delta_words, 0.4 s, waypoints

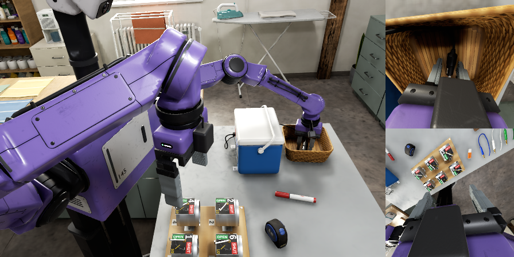R -33 355 355, 0 100 0, -42 0 -91, 94. L 416 785 929, 0 100 0, 91 0 -40, 36. Base. Camera 805, -4 58 82, 100 7 0

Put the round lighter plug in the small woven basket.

R right 0 L up 114 B500500500
